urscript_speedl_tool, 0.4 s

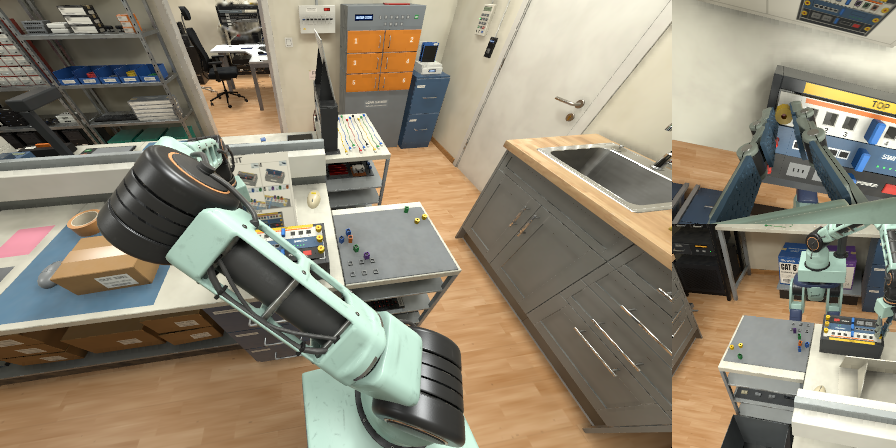R -294 539 480, 0 100 0, 80 0 60, 18. Base. Camera 678, 0 72 69, 100 0 0

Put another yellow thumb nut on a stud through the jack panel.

speedl(in_tool([0.000, 0.000, 0.000, -0.02, -0.01, 0.00]), a=5)
rq_move(200)
set_base([0.000, 0.000, 0.000])
